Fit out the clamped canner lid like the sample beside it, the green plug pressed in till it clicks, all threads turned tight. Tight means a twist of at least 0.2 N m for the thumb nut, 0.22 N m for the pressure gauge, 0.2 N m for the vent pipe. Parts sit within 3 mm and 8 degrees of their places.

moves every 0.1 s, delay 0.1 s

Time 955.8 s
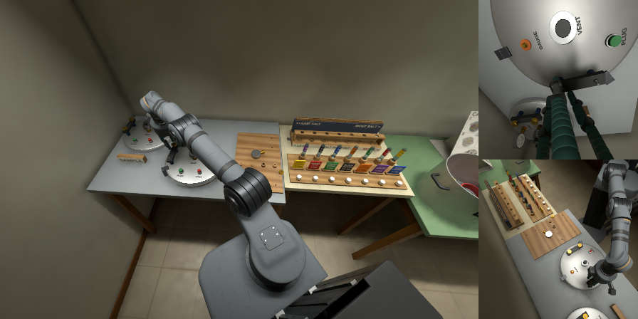C552 R412687419495598519553519417042e456610363 E472551

R500500501502444490500
R501500501503443490500
R501501500503443490500
R502501501503443490500
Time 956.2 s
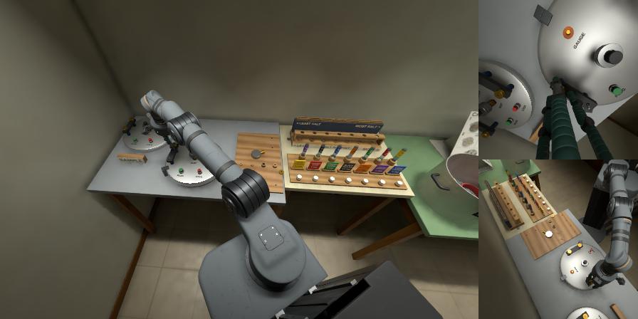C552 R412686419494598518596510476042e456609363 E472551

R501501501503443491500
R500500500503444491500
R500499500503443491500
R500500500503443491500
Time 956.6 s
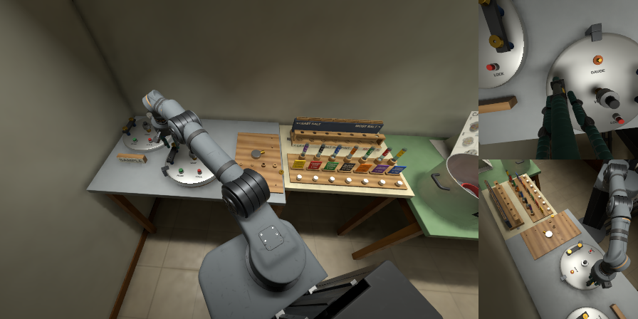C552 R412687419493598517583496556042e456608363 E472551

R499500500504443491500
R500500500504444491500
R500500500504444492500
R500500500504443492500
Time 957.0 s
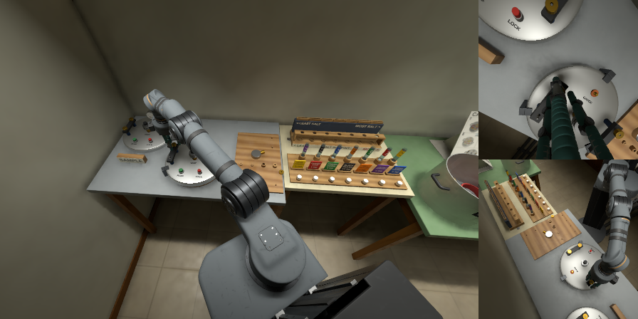C552 R412687420491598516502484599042e457608364 E472551

R500500500504443492500
R500500500504443492500
R500500499505443492500
R500500500505443492500
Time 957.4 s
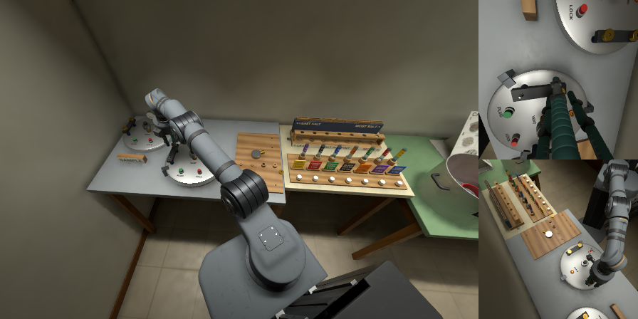C552 R412687419490598514426483565042e458609364 E472551

R501499500505443493500
R500500500505447493473
R501500501504467496500
R500500500501488498500
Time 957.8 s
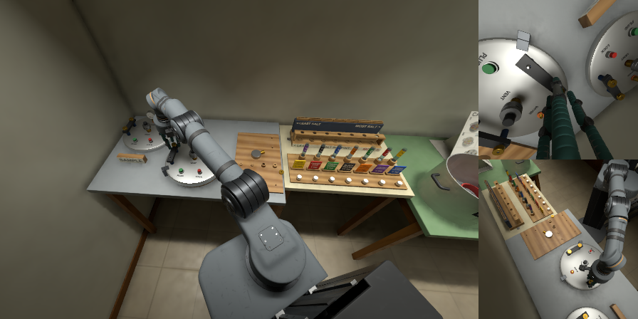C552 R412687420489598514401489500033e458609365 E472551

hold
R499501499500500500500
hold
hold
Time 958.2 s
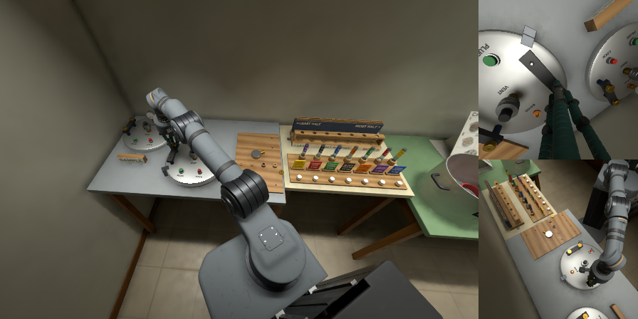C552 R412686420489598513401489498025e458609365 E472551

hold
R500500500500504500500
R500500500497524503500
R500501500495545506500
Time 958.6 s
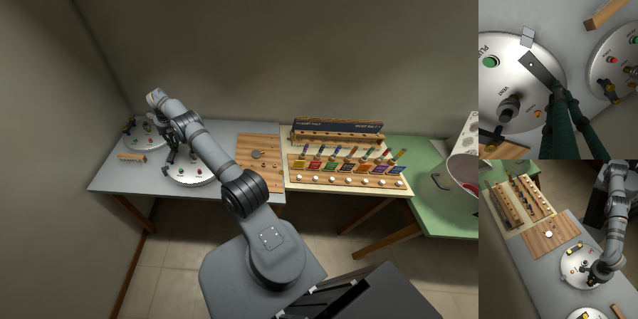C552 R412686420490599514401489504025e458609364 E472551

R500501500494556508500e503500500
R500501500494558509500
R500501499493557509500
R500501499493557509500
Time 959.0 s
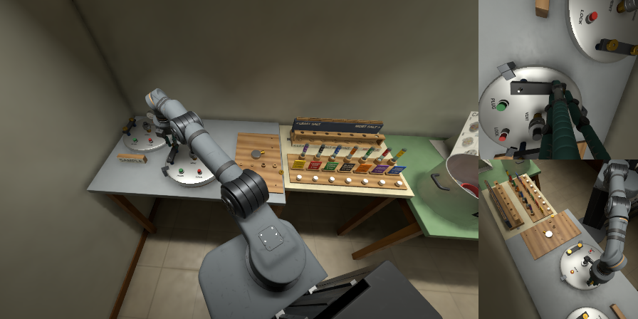C552 R412687420490599514445483582025e457610364 E472551

R500501500493557509500
R500501499493558509500e503502501
R500501499494558509500
R500501499493558509500
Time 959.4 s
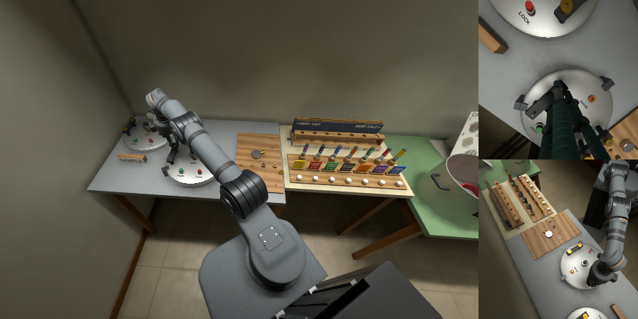C552 R412687420490599514517488598025e457610364 E472551

R500500499493558510500
R500501499493558509500
R500501499493558509500
R500501499493557509500
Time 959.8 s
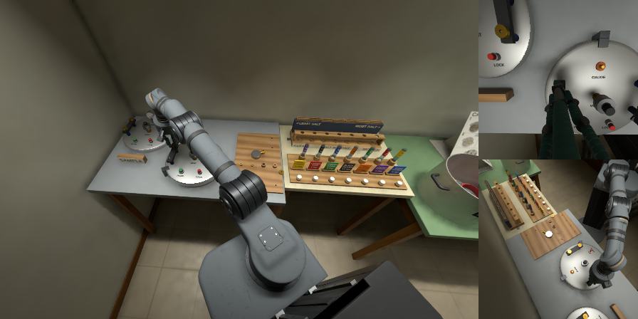C552 R412687420490599514591503542025e457609364 E472551

R500501499494557509500e503498502
R500501499493558509500
R500501499493558509500
R499500499493558509500
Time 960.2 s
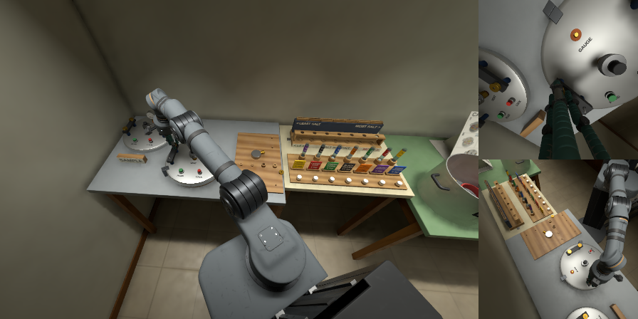C552 R412687420490599513594514469025e457609364 E472551

R499500499494557508500
R500500499494557508500
R500500498494558509500
R499500498494558509500
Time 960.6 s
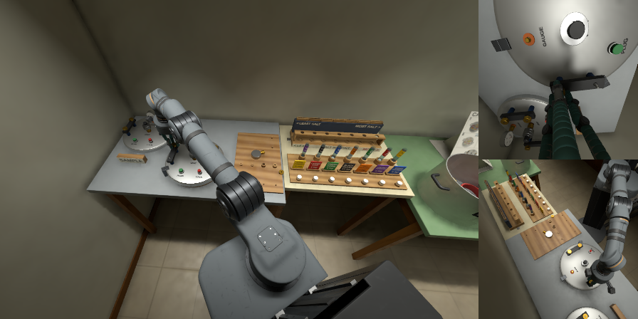C552 R412687420490599514537516408025e456609364 E472551

R499499499493558509500
R499499499493557508500
R499499499493557509500
R499499499494554509500
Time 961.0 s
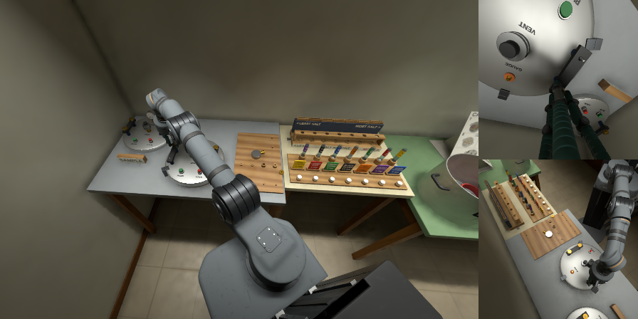C552 R412687419490599513444506417025e455609362 E472551

R499499499496534506500
hold
R499498499499502501500
hold
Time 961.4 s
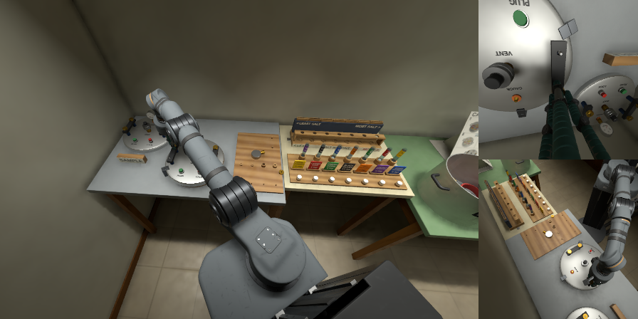C552 R412687420490599514422501438025e454610362 E472551

hold
R499498499500499501517
hold
hold
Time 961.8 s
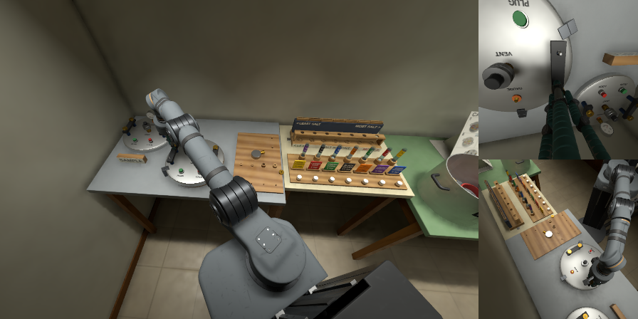C552 R412687419490599513422500438028e454610362 E472551

R501500500500500501500
R501501501
hold
R500500501501496499500
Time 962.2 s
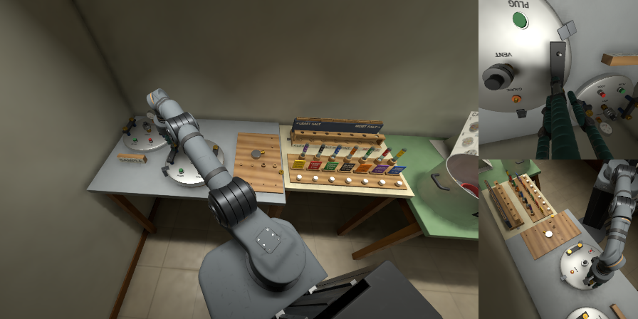C552 R412687419489599513422500438042e454609362 E472551

R500500500503477497500
R500500500505456494500
R501500500506446492500
R501500502506444492500
